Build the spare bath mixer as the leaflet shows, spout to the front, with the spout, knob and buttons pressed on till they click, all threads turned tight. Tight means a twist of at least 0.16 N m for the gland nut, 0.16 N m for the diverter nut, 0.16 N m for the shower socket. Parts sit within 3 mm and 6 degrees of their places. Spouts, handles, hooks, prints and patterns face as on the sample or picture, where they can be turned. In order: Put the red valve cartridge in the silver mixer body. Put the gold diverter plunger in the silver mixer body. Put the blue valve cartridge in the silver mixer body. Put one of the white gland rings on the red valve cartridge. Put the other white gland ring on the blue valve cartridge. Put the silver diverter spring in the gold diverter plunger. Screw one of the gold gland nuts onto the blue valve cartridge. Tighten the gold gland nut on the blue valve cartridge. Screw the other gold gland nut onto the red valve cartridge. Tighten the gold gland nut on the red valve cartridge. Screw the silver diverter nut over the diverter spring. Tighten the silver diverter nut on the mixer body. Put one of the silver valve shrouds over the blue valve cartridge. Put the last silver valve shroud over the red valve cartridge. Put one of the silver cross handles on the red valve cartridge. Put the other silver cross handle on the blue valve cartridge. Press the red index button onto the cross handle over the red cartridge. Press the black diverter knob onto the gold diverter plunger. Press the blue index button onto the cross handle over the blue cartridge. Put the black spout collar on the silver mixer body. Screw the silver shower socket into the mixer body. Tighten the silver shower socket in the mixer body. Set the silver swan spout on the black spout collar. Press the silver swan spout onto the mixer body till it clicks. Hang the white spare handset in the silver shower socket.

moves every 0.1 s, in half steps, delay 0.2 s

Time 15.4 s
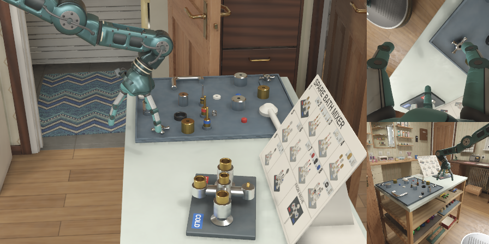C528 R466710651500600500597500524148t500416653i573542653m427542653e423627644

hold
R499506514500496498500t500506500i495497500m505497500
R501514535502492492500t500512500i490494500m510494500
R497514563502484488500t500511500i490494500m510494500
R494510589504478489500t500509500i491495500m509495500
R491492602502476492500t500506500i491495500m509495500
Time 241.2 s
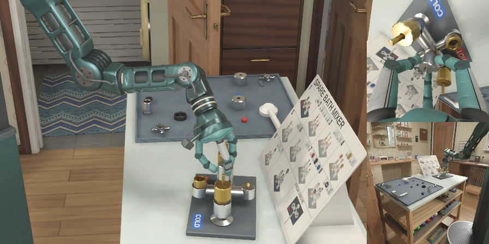C528 R525704576527596496479510597033t500474653i522513652m479512653e441654613

R501500499530606496500t500514494i485491493m515491492
R500500500530604496500t500512495i487492494m513492494
R500500500530604496500t500510496i489494495m511493495
R500500500531604494500t500509497
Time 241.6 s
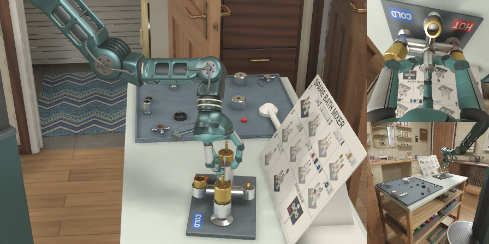C528 R525704575527596495553489584030t500476652i520512652m480512652e454645610

R501500501531604494500t500510497i488493495m513492494
R501500501531604494500m514492493
R501500501531604494500i488494495
R503502500531604494500i488494494
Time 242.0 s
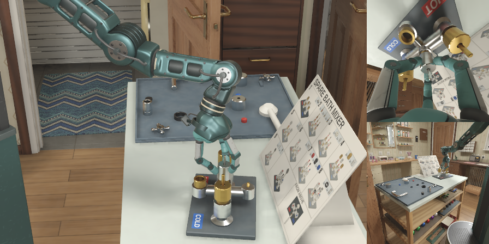C528 R525704575527596495596473509029t500477652i520511652m479512652e466629601

R503502500531606494500t500509497i488494494
R501502501530604493500i487494494m513493494
R501502501530604493500t500511496i485493493m514492494
R500502500531604494500t500512495i483492491m515491492
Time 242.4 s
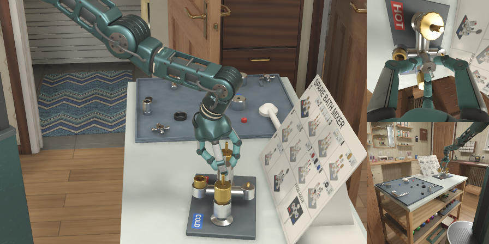C528 R525704575527596494571476434029t500477652i520512652m480511651e465626594

R500502500532604493500t500513494i482491490m516491492
R501500501530604493500t500511495i484492491m514492493
R501500501530606493500t500513495i482491491m515492494
R501502501528604491500i482491491
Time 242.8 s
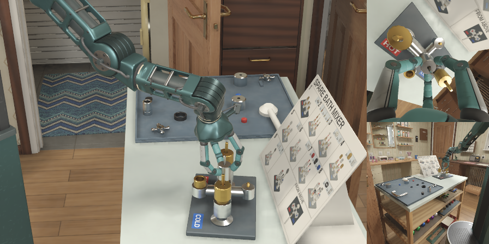C528 R525704575526597495502494400029t500477652i520512652m481511650e454638593

R501502501528604491500i482491490
R501502501530606493500t500513494i482491490
R501504501530606493500i482491491
R501502501527598493500i483492491
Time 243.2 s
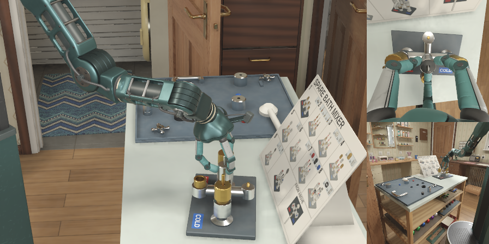C528 R525704575526597495432515428028t500477652i520511652m481511650e442650599

R500502503516562493500i483492492
Ri483492492
R501502501500504497500i483492493
Ri483492493
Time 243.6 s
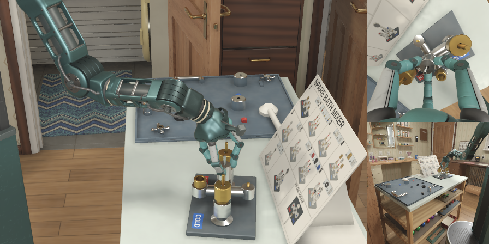C528 R525704575527596496408524470028t500477652i519511651m481511651e436655605

Rt500511496i487494495m511494496
R501500501499498499500t500504499i495498499m504498499
R501500501499496499500t500499500i501500500m499500500
R501502501
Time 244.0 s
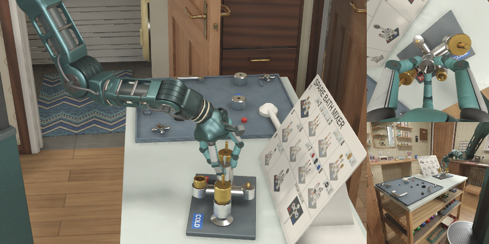C528 R525704575527596496408524470029t500476653i520512651m481511651e436655605

R501502501497490500500t500498499i501500499m499501499
R500502500486454503500t500498500i501501500m498501500
R501502499476416504500t500498500i500500499
R501500499473398504500m499500500
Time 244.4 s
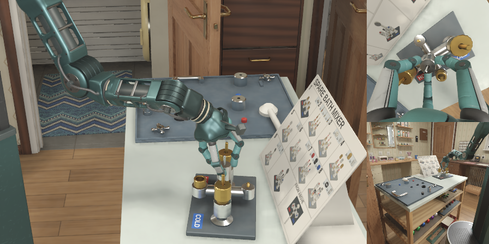C528 R525704576527596495413522455034t500474652i523513652m479512651e437654603

R501498499470396504500
R501498499470396504500
R500500500472396506500
R500498500472394506500m501499500
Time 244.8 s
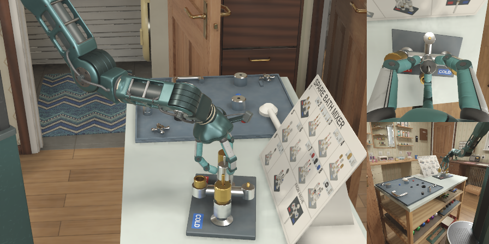C528 R525704575527596495469504405036t500473653i523513651m478513651e448644596

R501498501469394506500
R501498501469396506500
R501500501472396506500
R501498501472396506500
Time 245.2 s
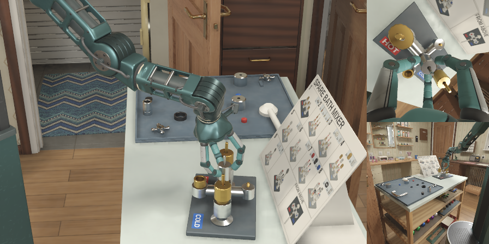C528 R525704575528596495545482412035t500473653i523513651m478513651e460632593

R500498503470396504500
R499500501469394506500
R499500501469396506500
R501500501469396506500
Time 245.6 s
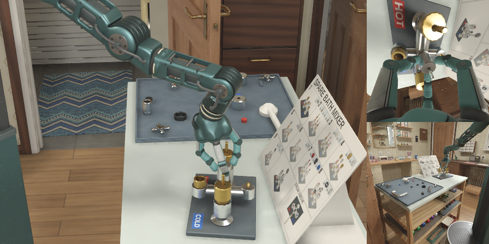C528 R525704575528596496593472474035t500473653i522513651m478513651e467626597

R500500503469396506500
R500500503470396504500
R500502500470396504500
R499500499470396504500
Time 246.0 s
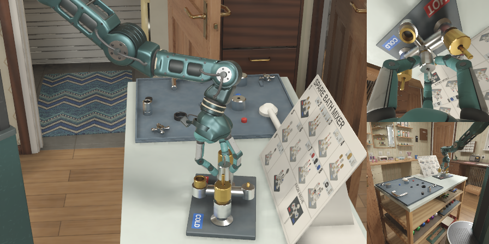C528 R526704576527596496587477543035t500473653i522513651m478513651e464632604

R499500501470396504500t500499500i500500501
R499500501469394503500i501500501m499501501
R499502501469396503500
R497502500470396504500m498501501
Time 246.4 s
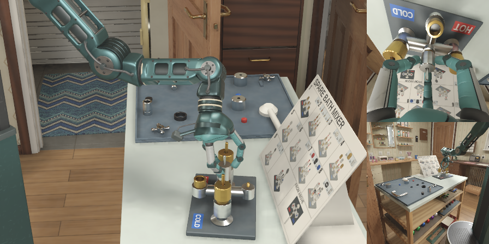C528 R526704576527596496521498598036t500472653i523513652m478513651e450648611

R499500499472402506500i501501501
R499498499482440502500
R500500500493478499500m499501500
hold
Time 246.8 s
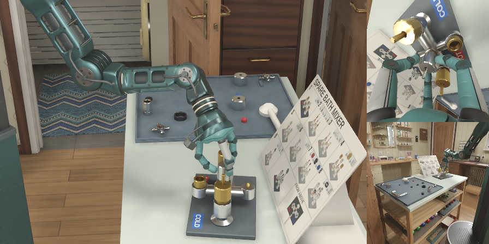C528 R525704575527596495458516589038t500472653i524514652m477513652e439654613

hold
hold
hold
hold
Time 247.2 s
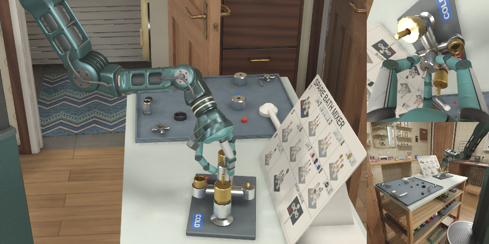C528 R526704575527596495457516589039t500472653i524514653m476514652e439655613

R499500501
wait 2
R500500500
hold
Rt500506500i495497500m504498500
R500500500500502500500
Rt500506500i495497500
R500500500501502501500t500500499i500500499m504498500
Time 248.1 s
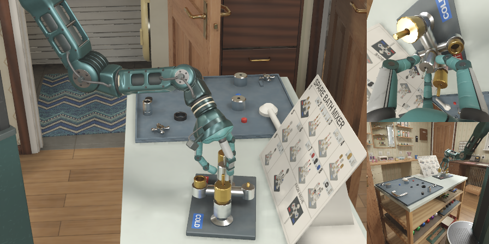C528 R525704576527596495457516589035t500474653i522513653m477513652e439655613

R501500501508526500500i500500499m504498500
R501500501520566497500t500506498i494497498m503498499
R501500501525594494500t500511497i489493496m507496496
R500500500528604494500t500515495i485491494m511493494
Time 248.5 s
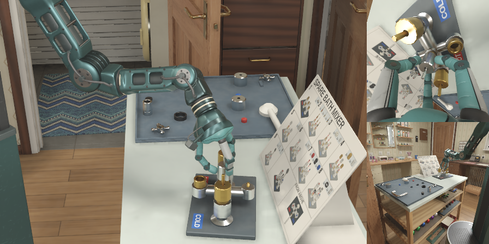C528 R525704576527596496471512595033t500474653i522513653m480511653e443653613

R500500500530604496500t500515494i483490492m514492492
R501500501530604496500t500516493i482489491m516491491
R501500501530606496500t500514494i484490492m515491492
R501498501531606494500t500512496i486492494m513492494
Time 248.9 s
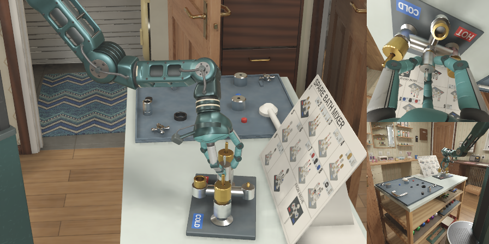C528 R525704575528596495544492589029t500477652i520512652m480511652e455643610

R501498501531604494500t500513495i485491492m515491492
R501500501531604494500t500514494i483490491m517490490
R501500501532604493500t500515494m519489489
R501502501532604493500t500512495i485491492m516491491
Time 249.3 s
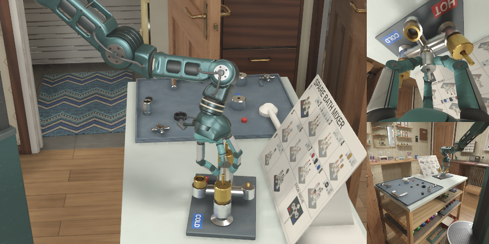C528 R525704575527596494593476529029t500477652i519511653m480512653e465630602

R501502501531604494500t500511496i486492493m514492493
R501502501531604494500
R501502501530604493500t500510497i487492493m513492494
R501502501530606493500i485492493
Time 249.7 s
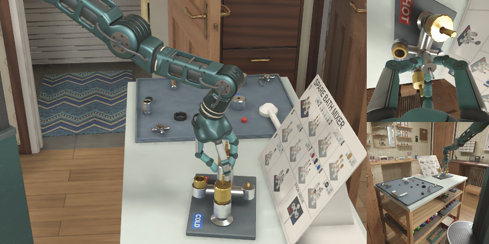C528 R525704575526596495583475451029t500478652i520512653m480512652e466625594

R501500501531606491500t500512495i483491491m515491493
R501502501531604491500t500514494i481490490m516491492
R501502501530604493500i480489489m517490492
R501500501530604493500
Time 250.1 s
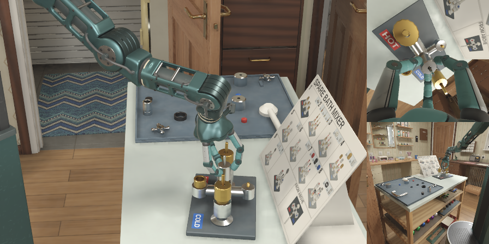C528 R525704575526596495521489403029t500478652i520512653m481511651e456637593

R501502501528606491500m516491493
R501502501528606491500
R501502501528604491500
R501502501528604491500
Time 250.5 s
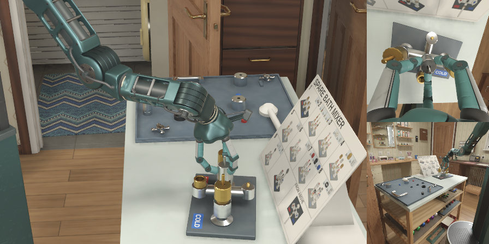C528 R525704575526597495447510416028t500478653i520512653m481511650e443649598

R501502501523582491500
R501502501511542494500
hold
hold
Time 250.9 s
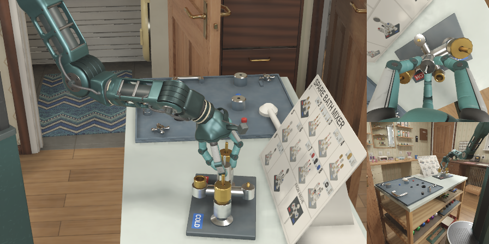C528 R525704575527596496408524468028t500477653i520511652m481511651e436654604

R501502501499498499500t500512495i486492494m512493495
R501502501499496499500t500504499i495497499m504498499
Rt500499500i501500500m499500500
R501502501497488500500t500499500
